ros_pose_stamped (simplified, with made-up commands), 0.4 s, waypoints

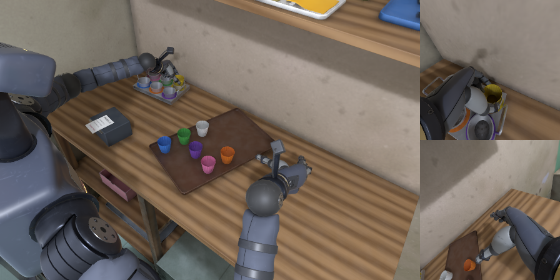R 576 -253 267, 45 76 -47, 81 -57 -14, 96, tips 15 -12 123, 21 106 124, 4 106 125, -13 107 122, -28 104 102. L 723 468 70, 50 -29 -82, -49 -87 0, 31, tips 15 -14 125, 15 -78 126, 6 -44 72, -10 -40 65, -21 -39 58. Base. Camera 92 -531 863, 45 53 -71, 78 -62 3
right_pose: {position: {x: 0.5756, y: -0.2533, z: 0.2670}, orientation: {x: -0.776, y: -0.363, z: -0.427, w: 0.289}}
right_gripper: {position: 0.0960}
right_thumb: {thumb_x: 0.0149, thumb_y: -0.0120, thumb_z: 0.1231}
right_index: {index_x: 0.0211, index_y: 0.1056, index_z: 0.1242}
right_middle: {middle_x: 0.0039, middle_y: 0.1063, middle_z: 0.1253}
right_ring: {ring_x: -0.0126, ring_y: 0.1067, ring_z: 0.1216}
right_little: {little_x: -0.0282, little_y: 0.1044, little_z: 0.1022}
left_pose: {position: {x: 0.7235, y: 0.4684, z: 0.0695}, orientation: {x: 0.922, y: -0.243, z: 0.290, w: 0.078}}
left_gripper: {position: 0.0314}
left_thumb: {thumb_x: 0.0149, thumb_y: -0.0145, thumb_z: 0.1246}
left_index: {index_x: 0.0147, index_y: -0.0781, index_z: 0.1256}
left_middle: {middle_x: 0.0061, middle_y: -0.0436, middle_z: 0.0722}
left_ring: {ring_x: -0.0103, ring_y: -0.0398, ring_z: 0.0646}
left_little: {little_x: -0.0213, little_y: -0.0391, little_z: 0.0584}
base: {forward: 0.0000, left: 0.0000, turn_left: 0.000}

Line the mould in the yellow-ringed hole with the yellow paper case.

right_pose: {position: {x: 0.5754, y: -0.2536, z: 0.2670}, orientation: {x: -0.776, y: -0.363, z: -0.427, w: 0.289}}
left_pose: {position: {x: 0.7234, y: 0.4682, z: 0.0574}, orientation: {x: 0.922, y: -0.243, z: 0.291, w: 0.078}}
left_gripper: {position: 0.0330}
left_thumb: {thumb_x: 0.0149, thumb_y: -0.0128, thumb_z: 0.1246}
left_index: {index_x: 0.0147, index_y: -0.0801, index_z: 0.1256}
left_middle: {middle_x: 0.0060, middle_y: -0.0435, middle_z: 0.0728}
left_ring: {ring_x: -0.0104, ring_y: -0.0400, ring_z: 0.0645}
left_little: {little_x: -0.0215, little_y: -0.0390, little_z: 0.0591}
